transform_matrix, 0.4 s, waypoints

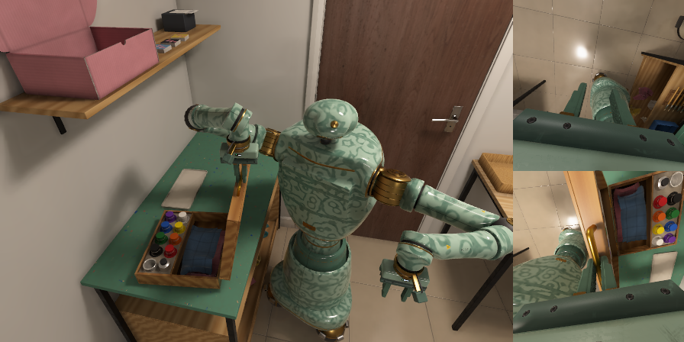R 391 -146 1164, -1 0 -100, 54 -84 0, 10. L 344 370 947, 0 0 -100, 37 -93 0, 41. Base. Camera 944 354 1750, -63 -50 -60, -61 79 -2
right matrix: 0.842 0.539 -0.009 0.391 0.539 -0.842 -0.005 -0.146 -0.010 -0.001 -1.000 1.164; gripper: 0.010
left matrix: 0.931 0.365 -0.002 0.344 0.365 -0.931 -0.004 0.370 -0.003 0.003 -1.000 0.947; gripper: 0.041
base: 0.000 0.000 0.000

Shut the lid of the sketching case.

right matrix: 0.849 0.528 -0.006 0.419 0.528 -0.850 -0.004 -0.191 -0.007 0.000 -1.000 1.171; gripper: 0.000
left matrix: 0.931 0.365 -0.015 0.344 0.365 -0.931 -0.009 0.369 -0.018 0.003 -1.000 0.947
